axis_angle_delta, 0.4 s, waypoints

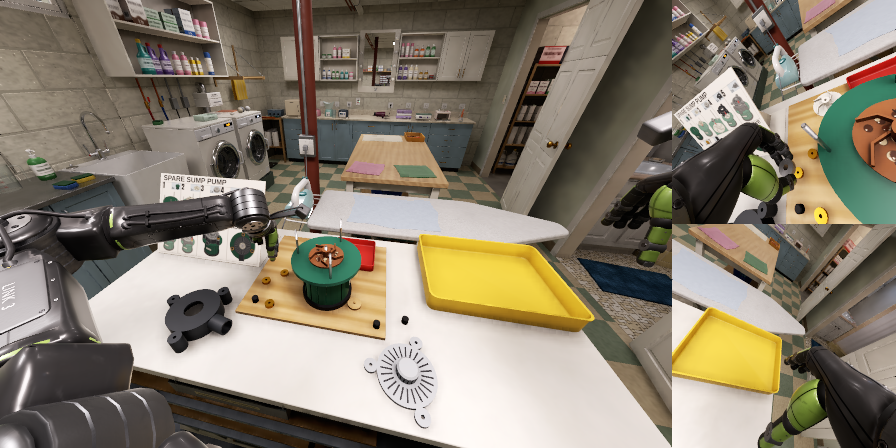R 578 -238 1209, -1 0 -100, 100 -4 -1, 96, tips 15 -12 123, 21 106 124, 4 106 125, -13 107 122, -28 104 102. L 441 419 1018, -1 0 -100, -75 -66 1, 16, tips 15 -31 124, 24 -62 125, 6 -62 124, -10 -43 56, -22 -42 51. Base. Camera 102 43 1424, 74 39 -55, 47 -88 0

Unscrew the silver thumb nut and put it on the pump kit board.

right position: -0.1 0.0 0.0
left position: -0.4 0.5 -9.3; rotation: -0.03 -0.01 -1.00 30.0; gripper: 0.2; thumb: 0.2 -1.9 -0.6; index: -0.2 1.0 -0.3; middle: 0.0 0.7 -0.3; ring: 0.0 0.0 0.0; little: 0.1 0.1 0.1
base: 0.0 0.0 0.0
